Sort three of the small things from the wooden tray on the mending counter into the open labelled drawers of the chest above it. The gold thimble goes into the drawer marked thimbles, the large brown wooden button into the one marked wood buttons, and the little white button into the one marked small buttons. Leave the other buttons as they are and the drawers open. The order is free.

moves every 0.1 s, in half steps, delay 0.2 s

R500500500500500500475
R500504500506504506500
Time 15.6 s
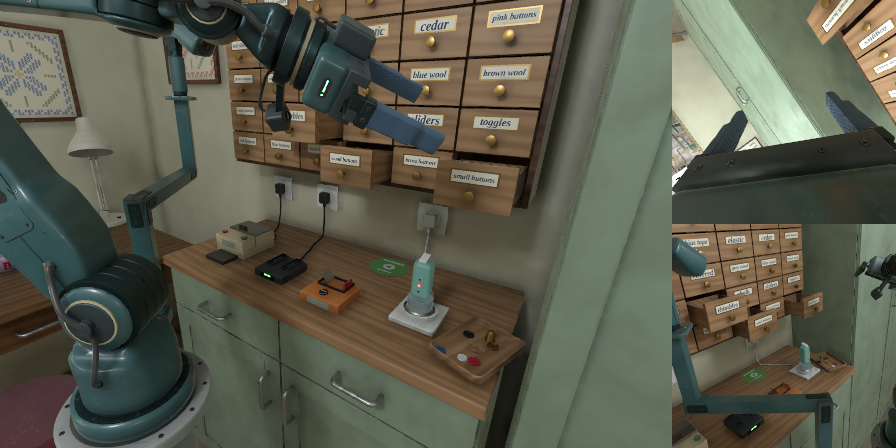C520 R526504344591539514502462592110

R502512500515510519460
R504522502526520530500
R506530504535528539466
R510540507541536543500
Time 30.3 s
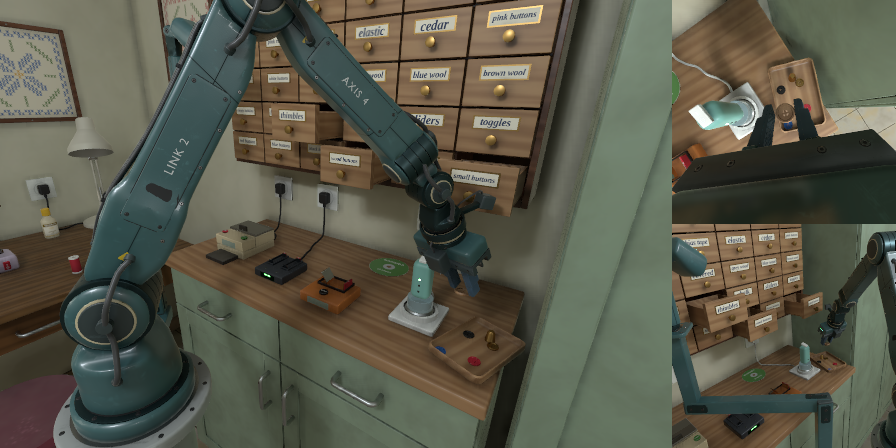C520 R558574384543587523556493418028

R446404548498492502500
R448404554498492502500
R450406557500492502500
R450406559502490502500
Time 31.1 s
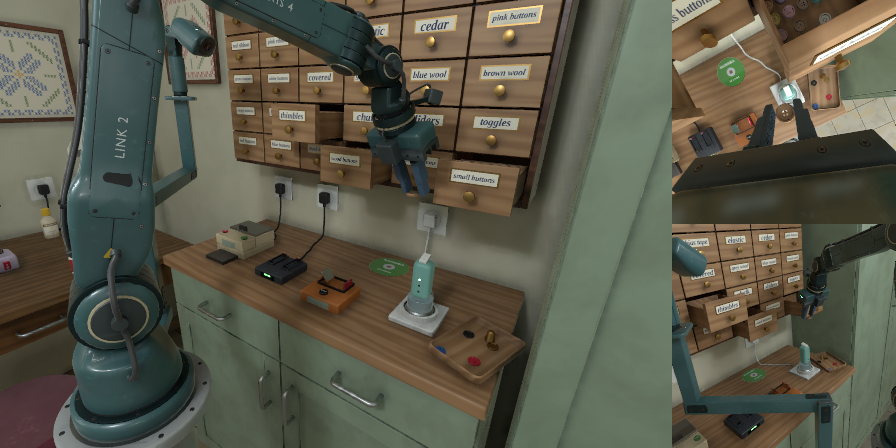C520 R537535405538588527566494425027

R452422579506486500500
R454428589506486500500
R459446597504486502500
R463464604502486504500
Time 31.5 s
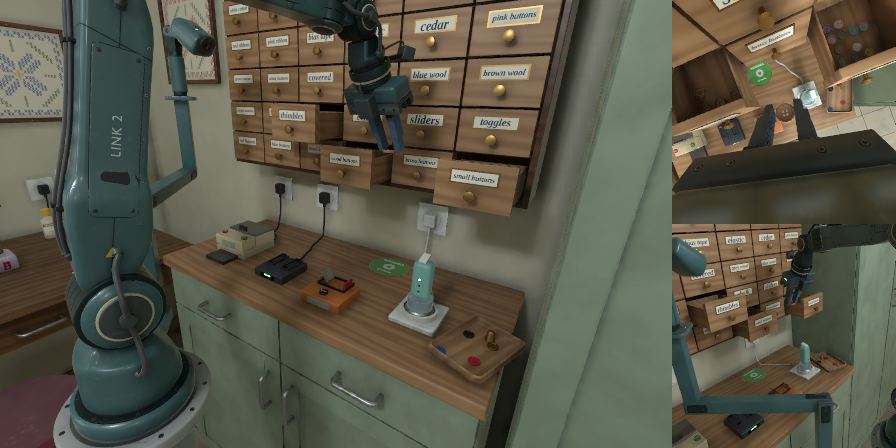C520 R527518421535587533573497432027

R471492598498486506500
R478516587495488508500
R485534563496492506500
R489538539498496504500
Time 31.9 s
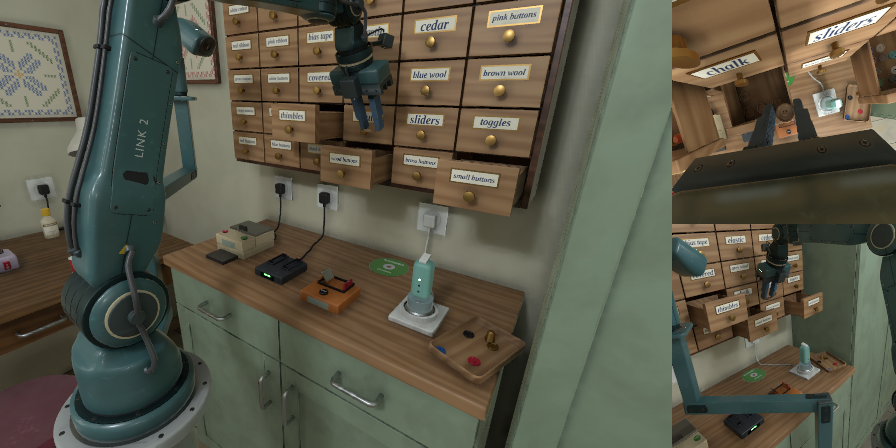C520 R520515440529589535579499439027

R495526520
hold
hold
hold
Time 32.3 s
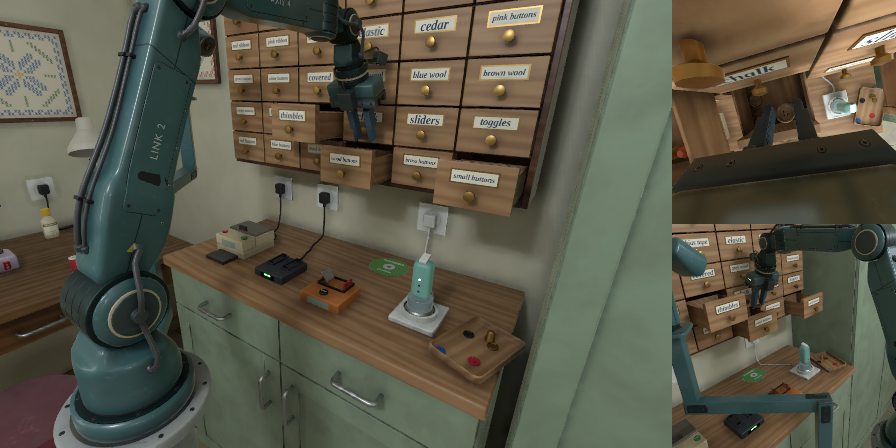C520 R519520445526590535580500440027

R498514504498498500500
R497530510498498502500
R497550516498498502500
R497562516498498502500
R499564514
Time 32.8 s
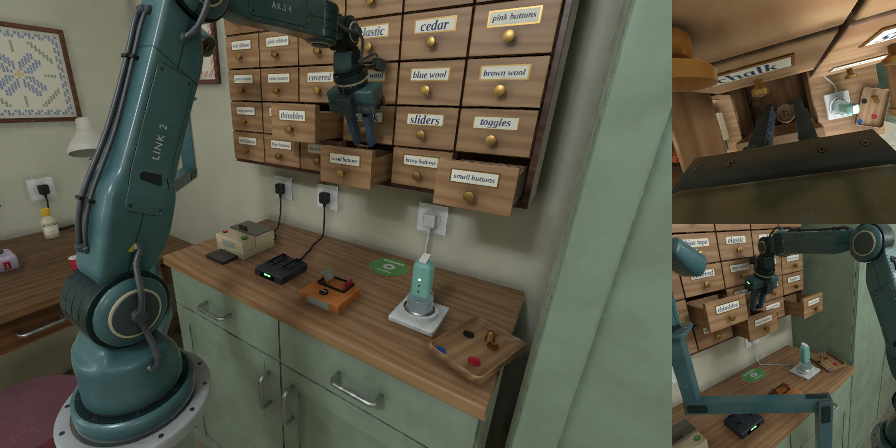C520 R518526447525591534581500441027

R501560510500498502500
R502546506
R502532504500498500510
R502516502500500498507
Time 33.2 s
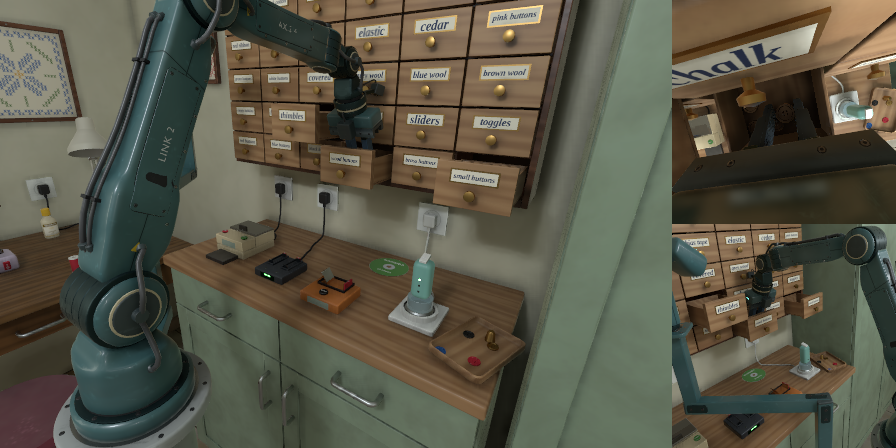C520 R518538449524591534581500442027

R500506500500500500500
R500500500
hold
hold
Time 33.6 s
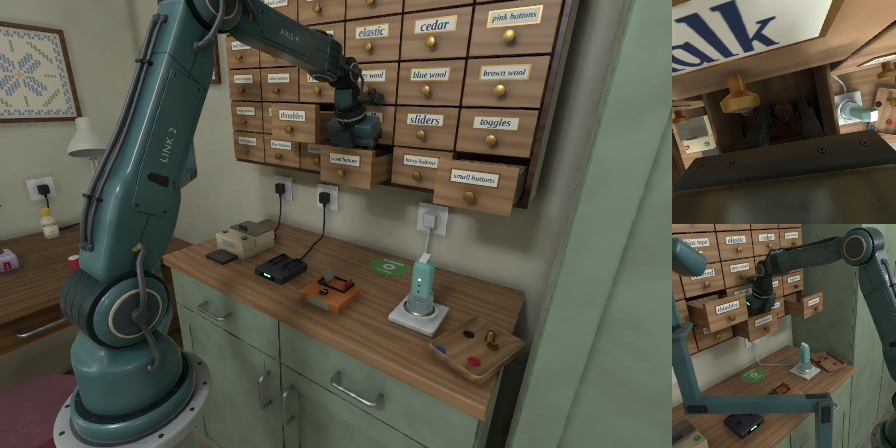C520 R519539450524591534582500442034

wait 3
R498482498500500498500
R494462494
R493438487502500496500
R495428482504500496500
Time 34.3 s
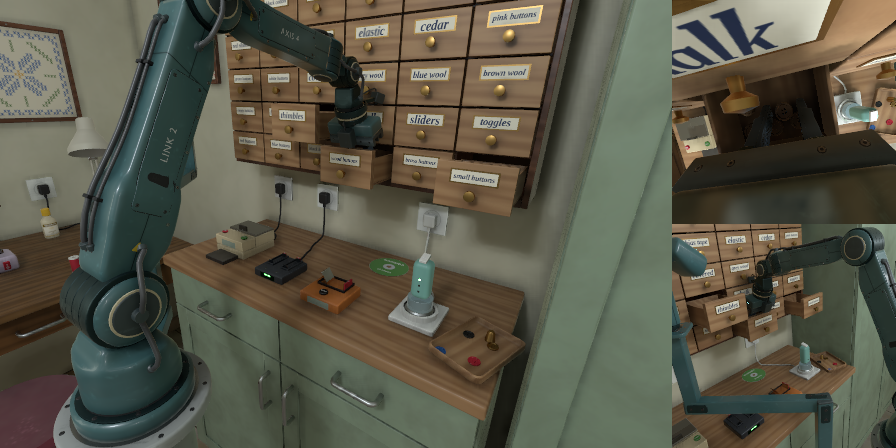C520 R518537449525591534582499442034

R504422470504502496500
R513422457504504496500
R522434439504506496500
R529454424504508496500
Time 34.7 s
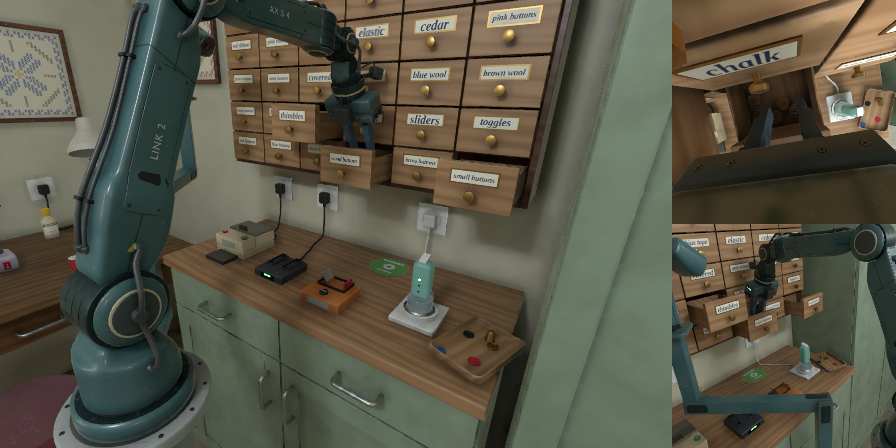C520 R518523445527589536581499441034

R537482408504510496500
R539506403504512496500
R541532401502514498500
R541550407502514498500
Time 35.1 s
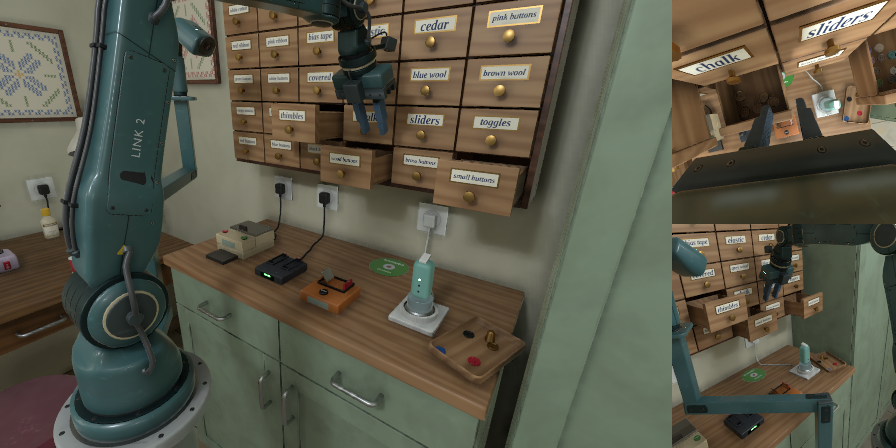C520 R526516426532587537577499436034

R542564413502514498500
R542572421502514498500
R543578429502514498500
R545582433502512498500
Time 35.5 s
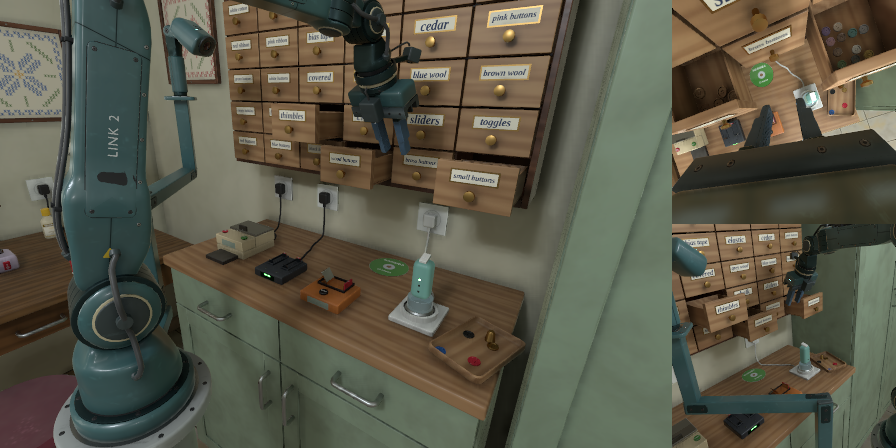C520 R534528409537586535570499429034

R548584439502512498500
R550588441502512498500
R552588448502512498500
R554586450502512498500
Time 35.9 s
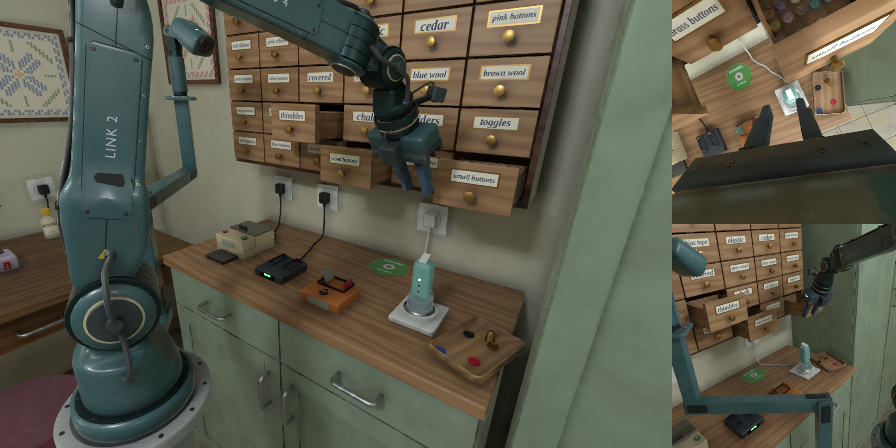C520 R542542398540585534565500424034

R559588454502514498500
R561588460502514498500
R564590468502514498500
R566588477500514498500
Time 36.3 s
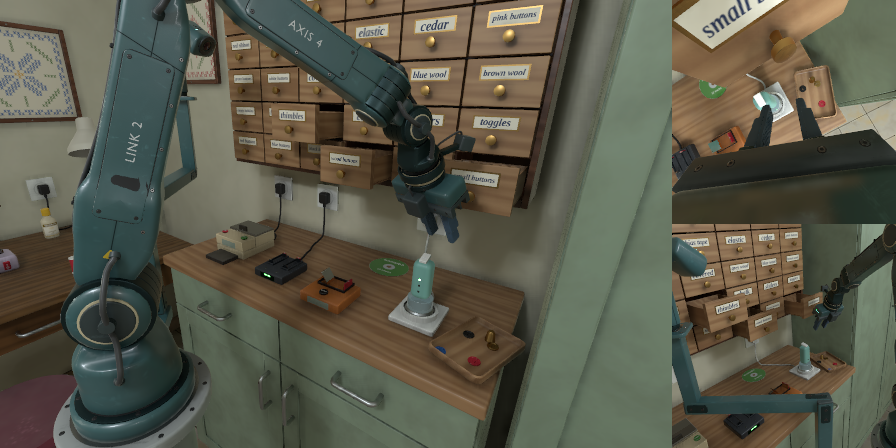C520 R554560388544584532558501418034

R569590485500514498500
R571588495500514498500
R564582505500514498500
R555570512500514498500
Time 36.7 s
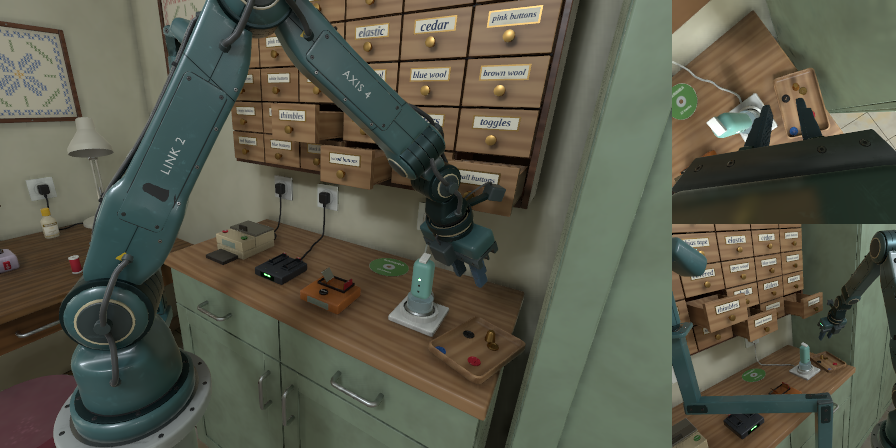C520 R569581384548583528549501413034

R541554515500512498500
R529542512498508500500
R516522507498504500500
hold
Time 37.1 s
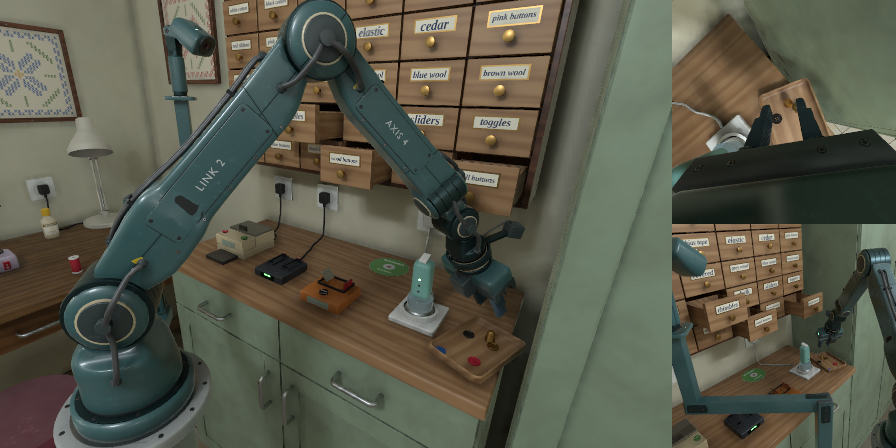C520 R577592386551583524542500409034

hold
hold
R502516502
R504532502
R506548502
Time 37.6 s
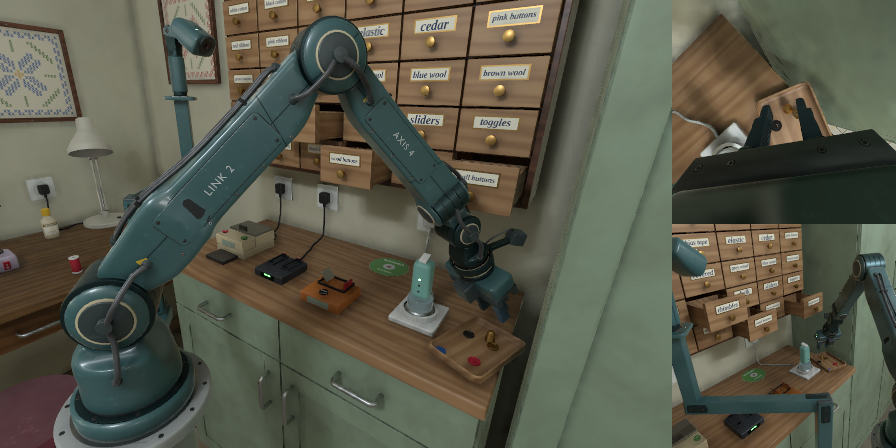C520 R579594386551583523541500409034

R508550503502500500490
R506544502
R504532502
R502516500
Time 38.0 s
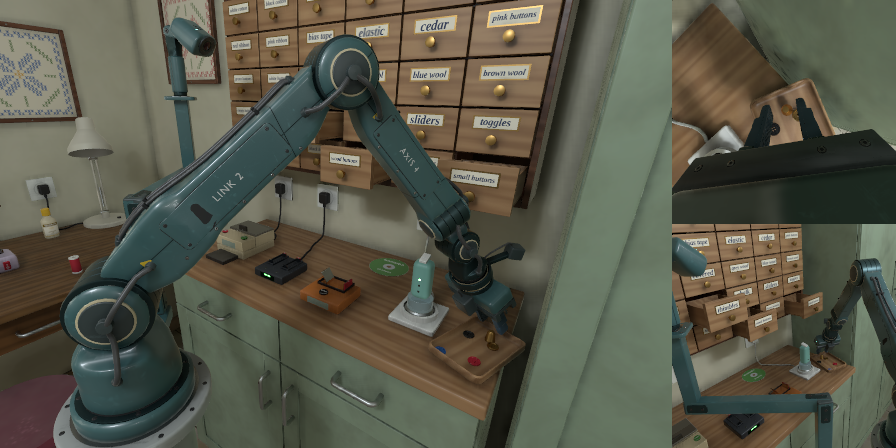C520 R580603387551583523541500409034

R502506500
hold
R500500500498500500491
hold
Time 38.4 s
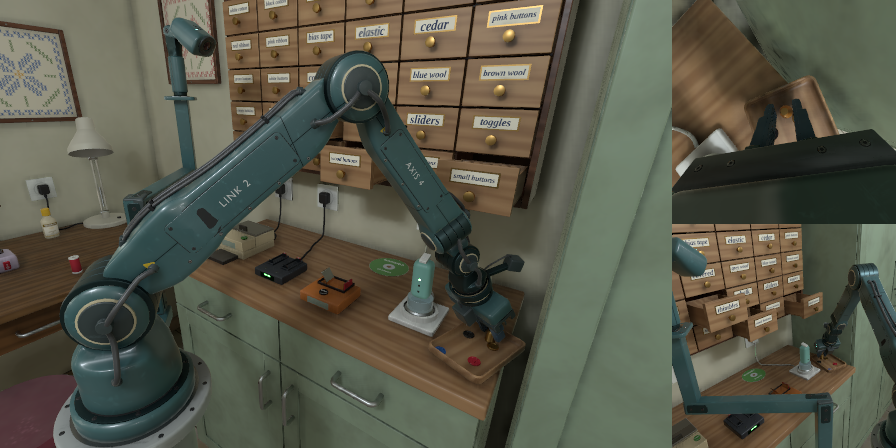C520 R581606387551583523541501409024

R500500500500500500497
hold
R500502500500500500497
hold
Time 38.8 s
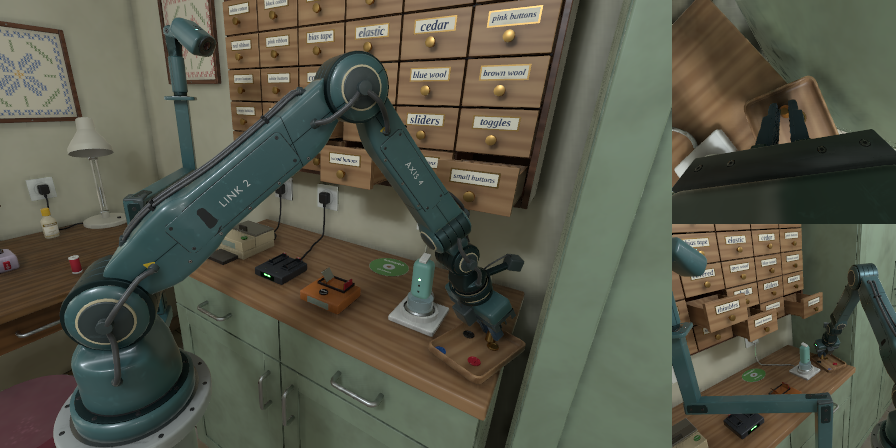C520 R581606387551583523541500409014

R498500500500500500497
hold
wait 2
R498482500500496498500
R492458497502492498500
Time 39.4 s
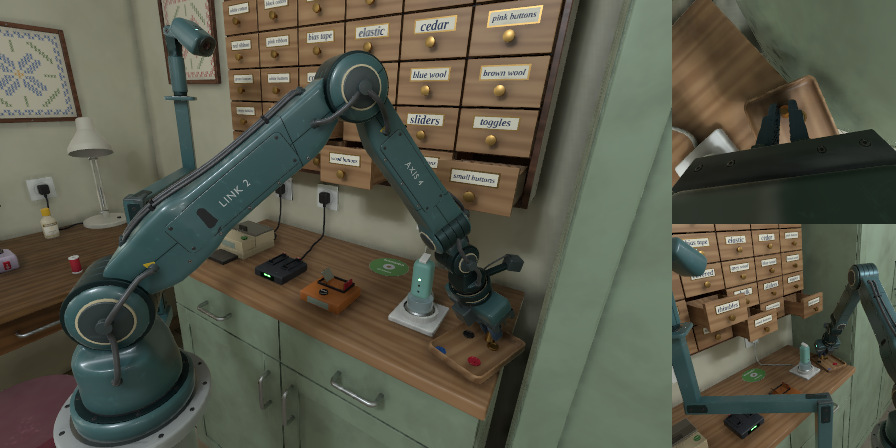C520 R580606387551583523541500409014

R480428493502488498500
R467412490502486498500
R450402492502482498500
R438404498502482498500
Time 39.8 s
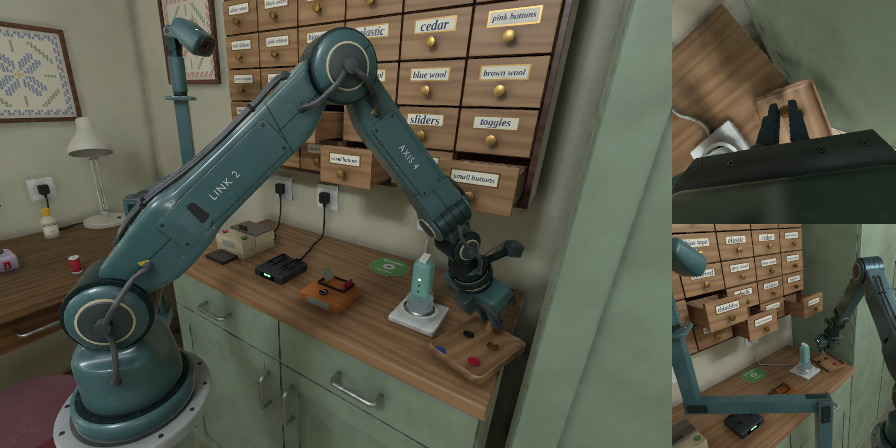C520 R575591386550582529549500413014

R429404505502484500500
R425408513500486500500
R426410523500486500500
R428414529500488502500
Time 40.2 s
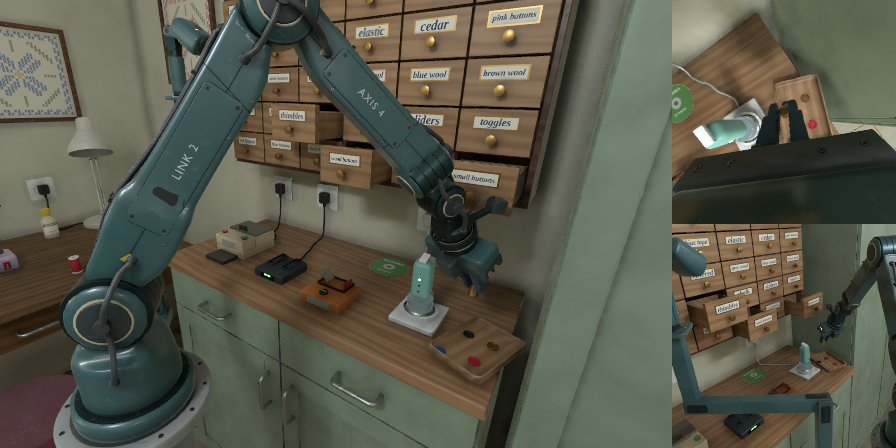C520 R563574386547581534557501418014

R431412535500488502500
R433412541498488502500
R436412550498488504500
R440414554498488504500
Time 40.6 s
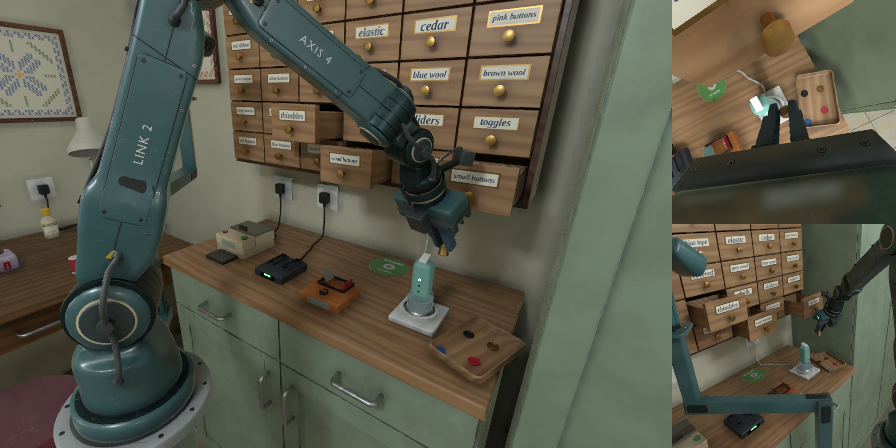C520 R549557393544582537564501423014

R444412556498488504500
R446414558498488504500
R447414562498490504500
R451418567498490504500
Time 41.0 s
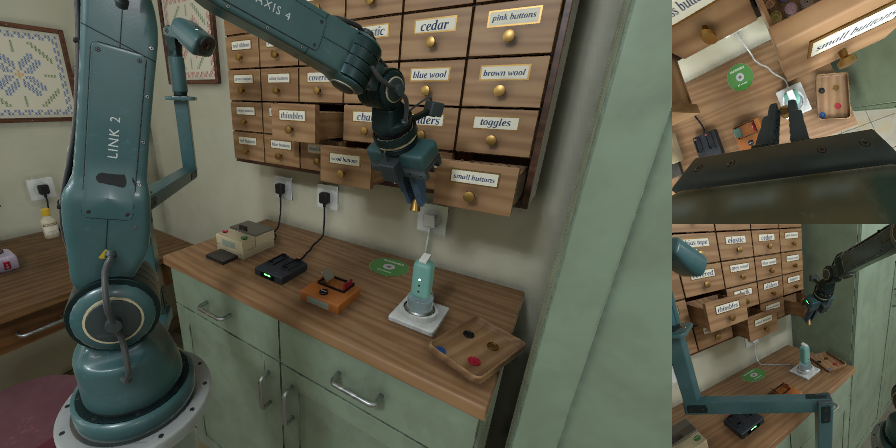C520 R537539404539583539570501429014

R453420569498488504500
R453420573500488504500
R453422575500488504500
R452424579500488504500
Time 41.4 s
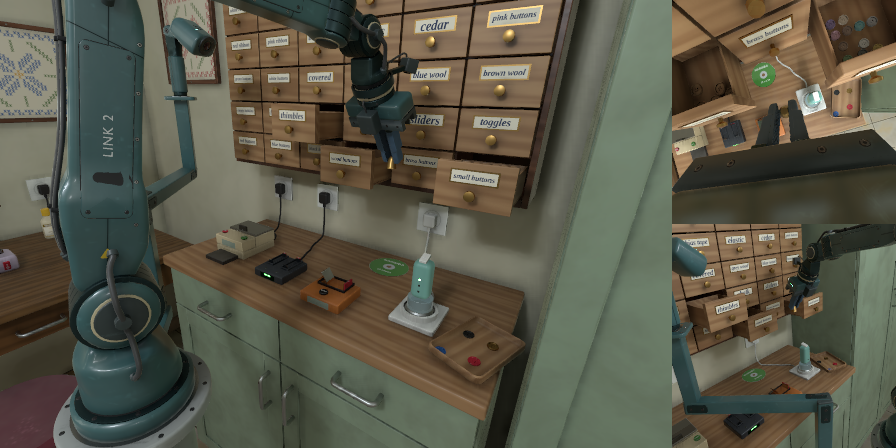C520 R527522418534585541575502434014

R454428579498488504500
R452430581500488502500
R450434585500488502500
R444438586500488504500
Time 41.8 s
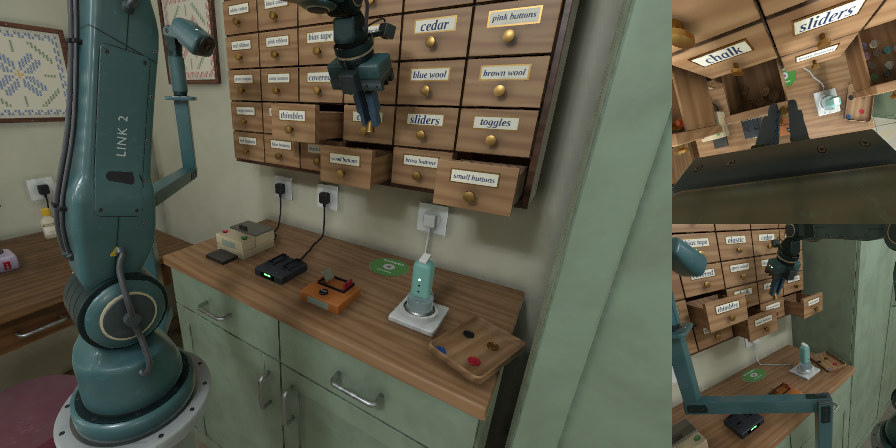C520 R516506435528586543581503441014

R438448586498486504500
R434460584498486504500
R430476577496486504500
R431492569494488504500
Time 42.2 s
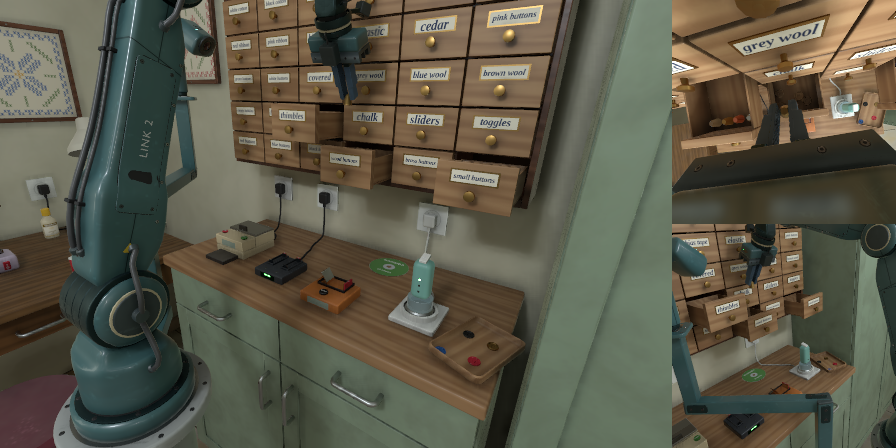C520 R504496452522588543586504448014

R442506554496490504500
R457516539496492504500
R479512519
R491506507
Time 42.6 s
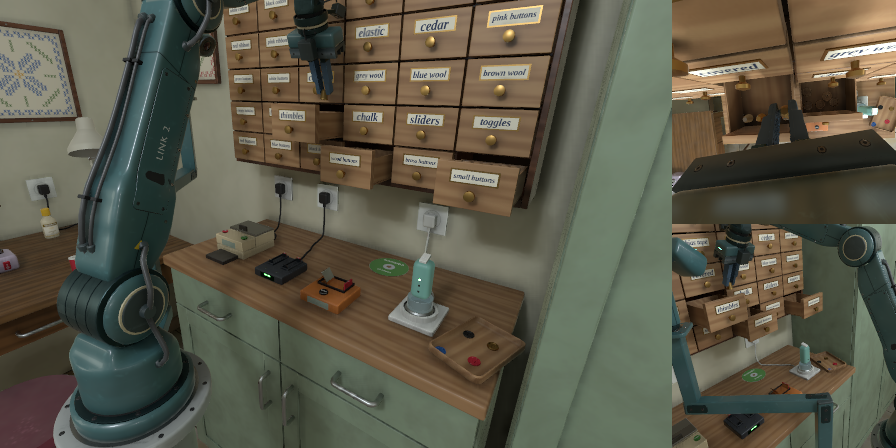C520 R494497461517589541588504453014

hold
hold
hold
R491512507500498500500
R483526515498496500500
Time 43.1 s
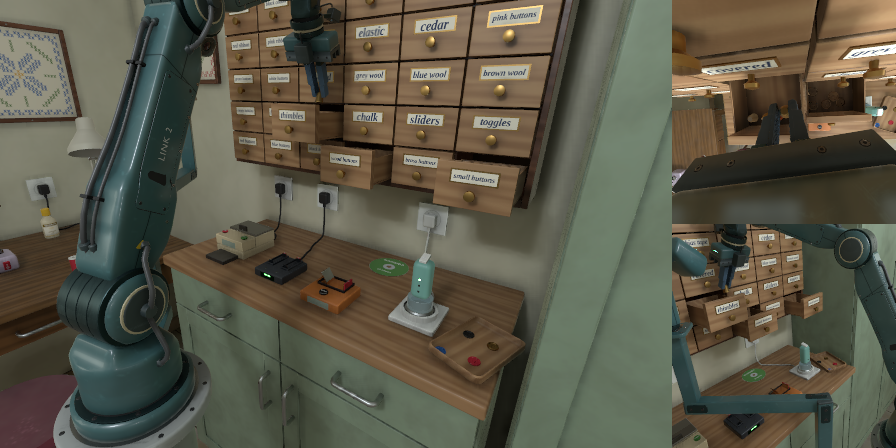C520 R492497462517590541589504454014

R478546523496496502500
R482560525494496502500
R488568523494496500500
R497564516494498498500
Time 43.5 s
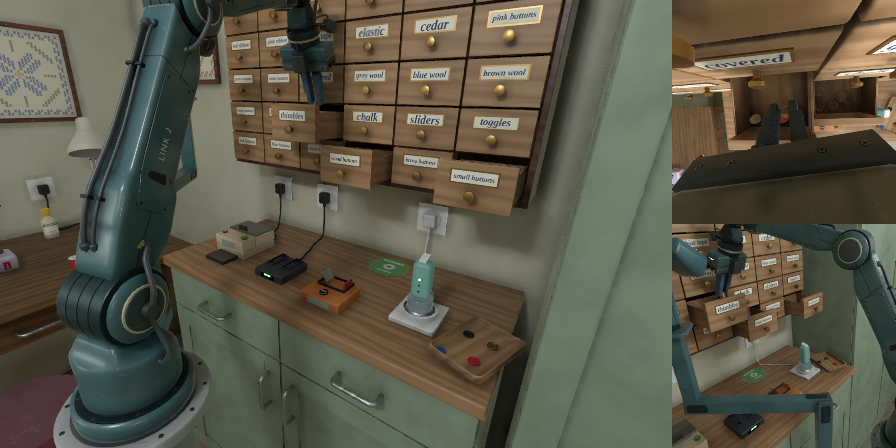C520 R489506466515591539590504456014

R501550510
R502534506498498498509
R502516502
R500506502500500500500
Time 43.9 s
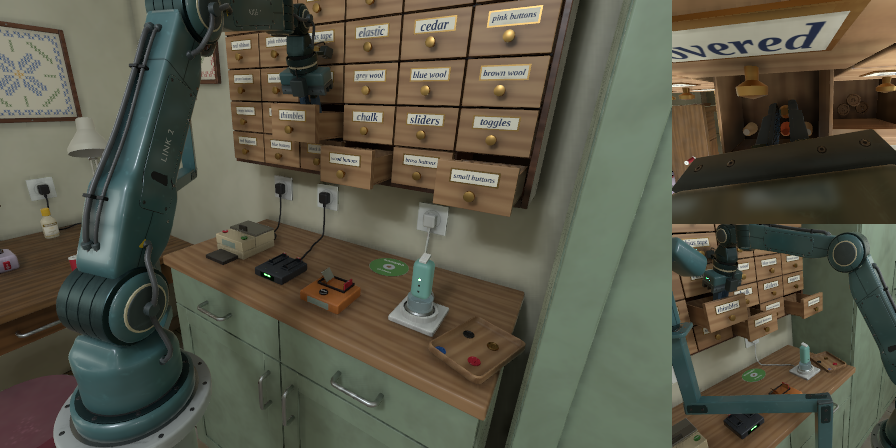C520 R489516469516592537590501457014

R500500500
hold
hold
hold
R498480496502500500500
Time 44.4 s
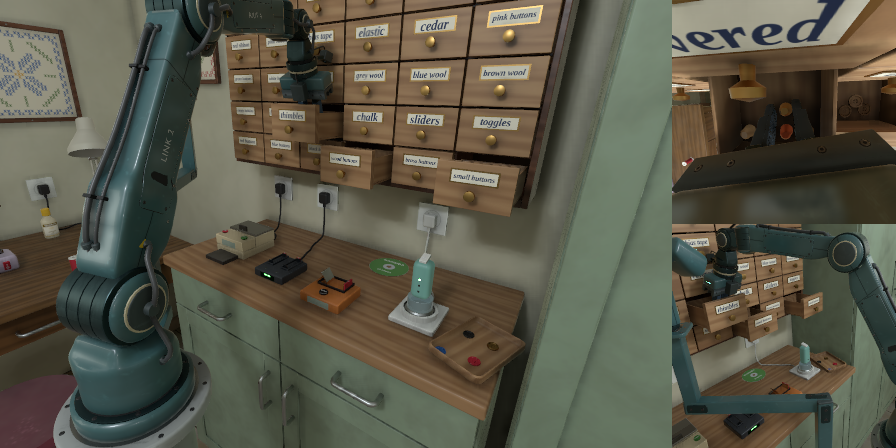C520 R489517469516592537591501458023

R497458492504500498500
R495430486508502497500
R493418481510502497540
R492414473512500497540
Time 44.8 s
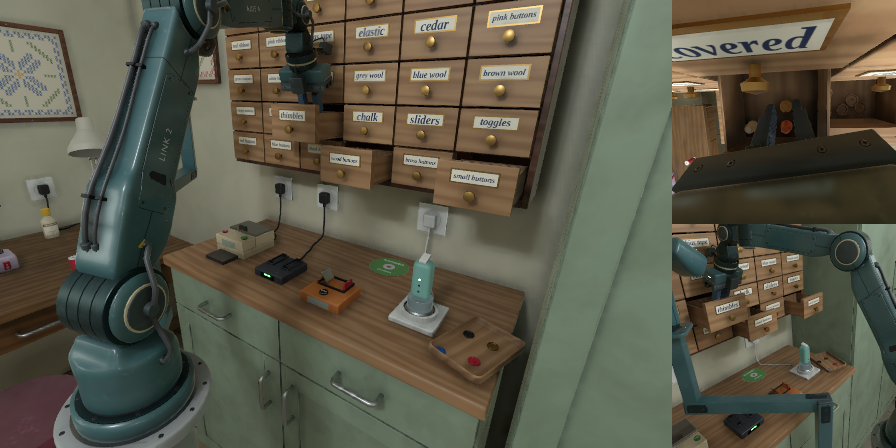C520 R488509467517590539590502457023

R493426463510498497540
R488448449506496494540
R482468439502494494540
R480480442500492496522
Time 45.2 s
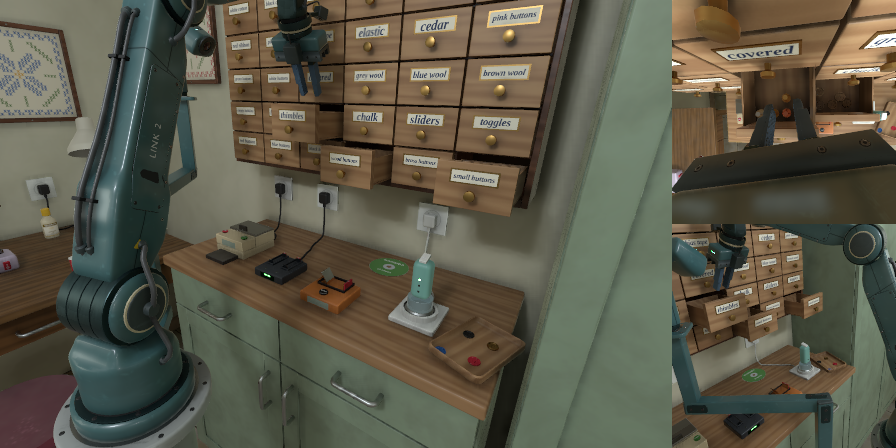C520 R486495460519587546591502458048

R483486453498494498500
R492494475
R497500492
hold
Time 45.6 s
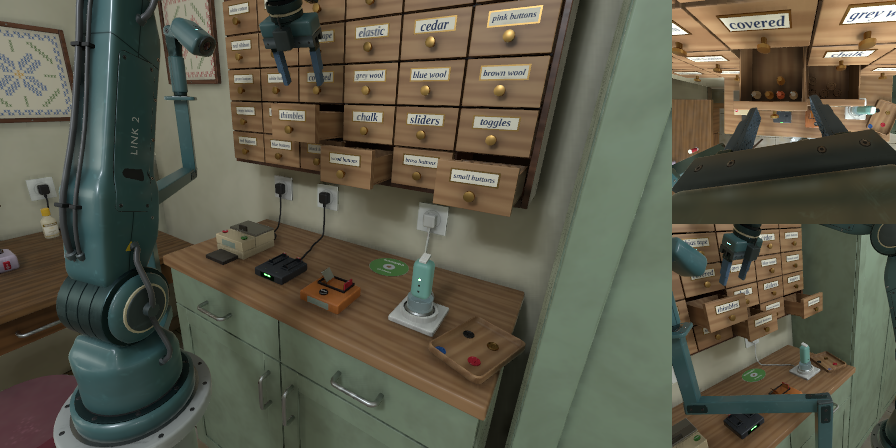C520 R483491451519587546592500462070

hold
hold
hold
hold
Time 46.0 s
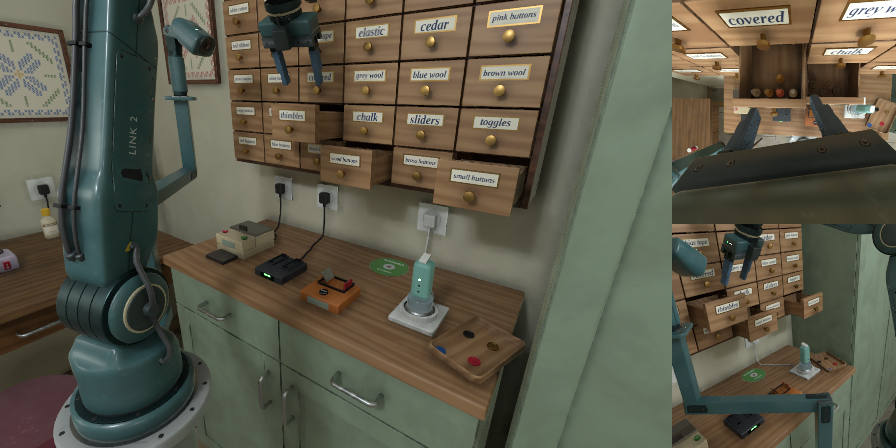C520 R483492451519587546592500462070

hold
hold
hold
hold
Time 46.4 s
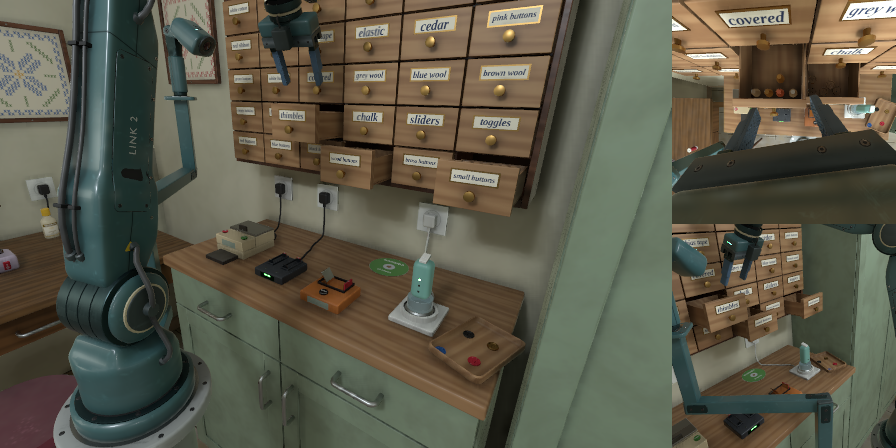C520 R483492451519587546592500462070

done
